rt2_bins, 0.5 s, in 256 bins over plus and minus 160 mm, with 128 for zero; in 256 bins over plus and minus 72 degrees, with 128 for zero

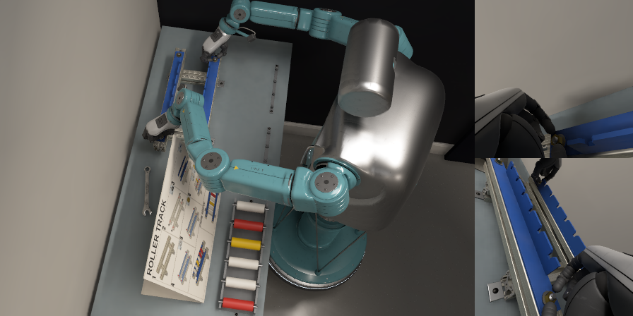R 597 -213 858, 0 0 -100, 60 80 0, 8, tips 17 30 107, 18 63 108, 6 43 73. L 613 147 860, 0 0 -100, -69 -72 0, 9, tips 17 -30 106, 18 -64 108, 6 -44 74. Base. Camera 110 751 2365, 15 -39 -91, -90 -43 4

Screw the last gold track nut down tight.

0 126 127 127 128 129 94 234 128 128 128 128 128 128 128 128 128 128 128 128 128 128 136 251 128 124 128 128 132 128 128 128 129 128 128 128
